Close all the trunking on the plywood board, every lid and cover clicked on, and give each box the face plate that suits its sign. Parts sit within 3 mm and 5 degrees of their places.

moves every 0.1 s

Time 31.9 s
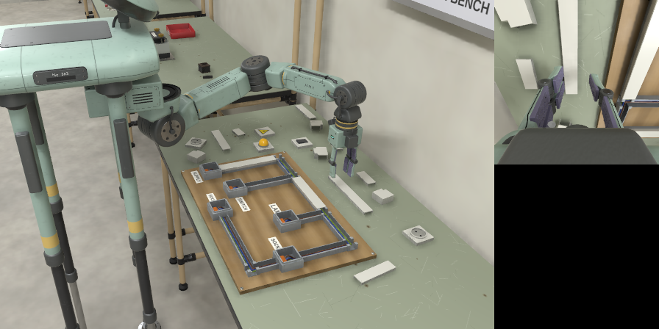C531 R574706575499600500406499465042e508653638

R553503529e514508482
R550506528e514508480
R539510521e512508482
R524512512e508508489
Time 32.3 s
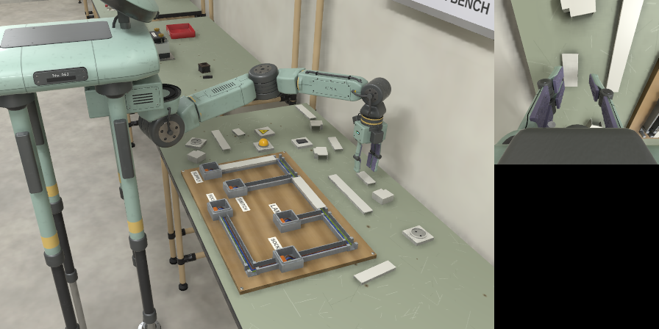C531 R593709585499600499406499465042e514657630

R511511506e504506496
hold
R501501500
hold
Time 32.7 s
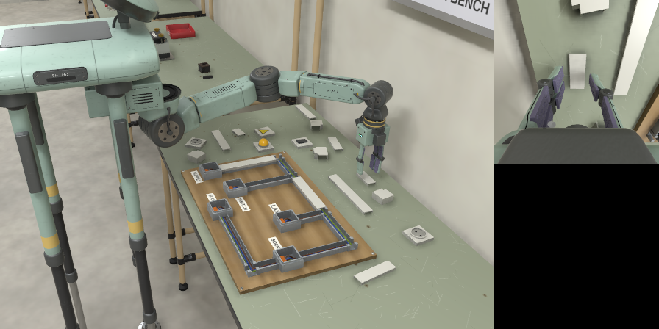C531 R595711586500600500406500465042e515659629

hold
hold
R499509499
R499516499500501500500
R499516500
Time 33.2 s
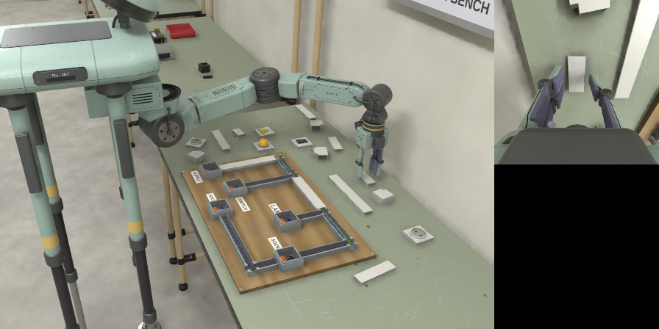C531 R594714586500600500406500465042e515660629

R500511500500500500495
R500506500
R500503499500500500477
hold
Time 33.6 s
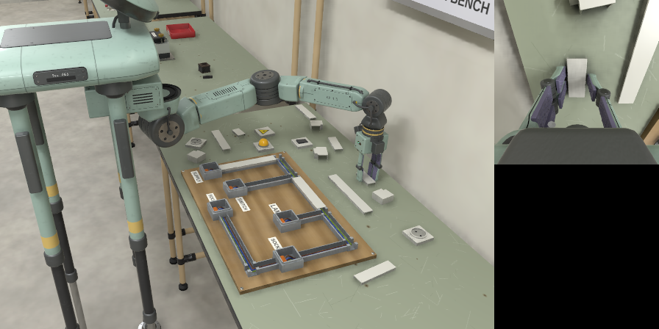C531 R594718586500600500406500465032e515662630

R500500500
hold
hold
hold
